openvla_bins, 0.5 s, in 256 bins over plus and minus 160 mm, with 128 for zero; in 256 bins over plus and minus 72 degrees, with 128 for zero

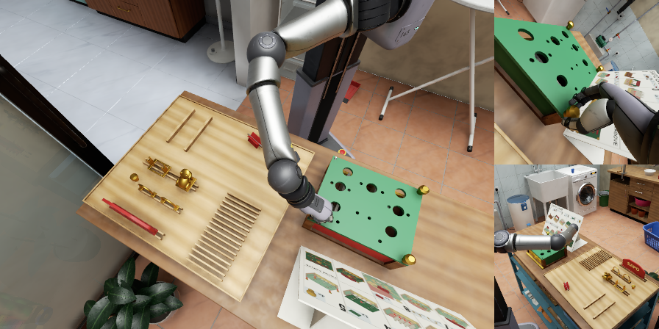R 175 129 650, 2 46 89, 92 33 -20, 24, tips 12 20 105, 20 56 105, 5 57 105, -9 36 47. Base. Camera 748, -3 -48 -88

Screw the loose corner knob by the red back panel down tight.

128 128 128 125 80 40 90 128 128 128 128 128 128 128 129 128 129 126 133 128 128 128
